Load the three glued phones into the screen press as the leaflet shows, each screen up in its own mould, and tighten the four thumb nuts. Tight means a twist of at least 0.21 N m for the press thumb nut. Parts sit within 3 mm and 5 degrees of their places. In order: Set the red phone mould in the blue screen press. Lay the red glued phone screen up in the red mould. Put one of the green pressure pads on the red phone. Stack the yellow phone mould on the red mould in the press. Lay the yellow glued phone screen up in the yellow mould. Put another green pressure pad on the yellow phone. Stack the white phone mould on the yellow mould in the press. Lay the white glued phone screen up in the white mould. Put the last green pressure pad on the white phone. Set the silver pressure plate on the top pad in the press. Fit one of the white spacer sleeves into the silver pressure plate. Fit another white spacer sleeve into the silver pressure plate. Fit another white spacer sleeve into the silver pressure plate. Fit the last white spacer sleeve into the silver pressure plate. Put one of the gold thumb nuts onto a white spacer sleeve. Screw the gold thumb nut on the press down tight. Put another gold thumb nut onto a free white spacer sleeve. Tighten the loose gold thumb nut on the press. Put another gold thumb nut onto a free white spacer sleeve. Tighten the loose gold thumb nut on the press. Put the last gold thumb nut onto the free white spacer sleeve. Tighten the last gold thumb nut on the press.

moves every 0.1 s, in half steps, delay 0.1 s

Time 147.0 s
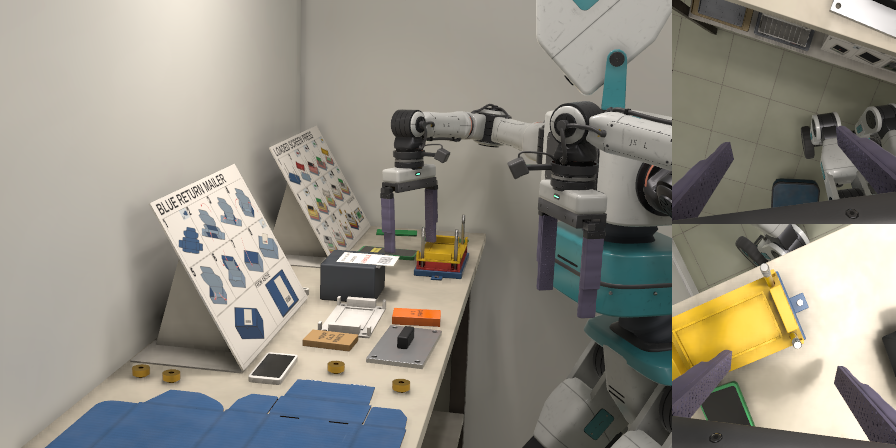C513 R543626751506600496435501424128e594566807 L588606588500600500478500598128e645550539

R455500480497426497500e443486475
R453500482498426499500
R455502482499426496500
R455502482499426496500
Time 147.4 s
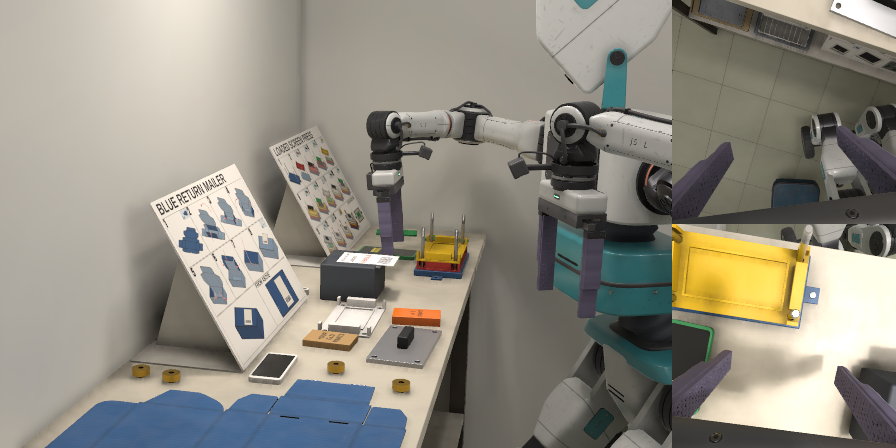C513 R533626747511599498485500401128e581564801 L588606588500600500478500598128e645550539

R453500482501426498500
R453500482501428498500
R453500480501428498500
R451500483501426498500e457490460
